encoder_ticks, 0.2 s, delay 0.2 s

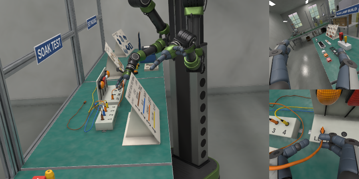R joints 4 -45 124 45 -34 76, 333 -224 914, 57 -26 -78, -51 -86 -8, 23, tips 0 -21 130, 12 20 130, -12 19 130. L joints 31 0 131 34 -68 46, 571 465 1253, 81 58 -7, 50 -75 -43, 126, tips 0 75 145, 12 -74 147, -12 -74 147. Torso joints 734. Base. Camera 1475 1314 1556, -61 -73 -32, -75 66 -9
2092,1535,3461,2563,1658,2913,23,0,-21,130,12,20,130,-12,19,130,2404,2050,3542,2439,1270,2570,126,0,75,145,12,-74,147,-12,-74,147,734,0,0,2048

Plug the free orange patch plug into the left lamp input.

2100,1561,3446,2408,1516,3059,24,0,-21,129,12,20,130,-12,19,131,2405,2050,3542,2440,1270,2570,126,0,75,145,12,-74,147,-12,-74,147,734,0,0,2048
